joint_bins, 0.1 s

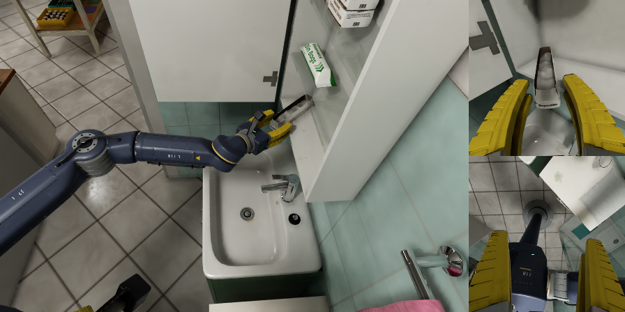R joints 127 28 -71 110 -98 140 -142, 351 -101 1421, 0 0 -100, 6 -100 0, 110. L joints 93 22 -98 63 30 -53 -80, 976 204 1229, 98 9 -18, 10 -100 0, 54. Camera 488 -190 1851, 37 48 -79, 79 -61 0

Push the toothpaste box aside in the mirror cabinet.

128 128 128 128 128 128 128 255 132 120 126 119 148 118 124 124
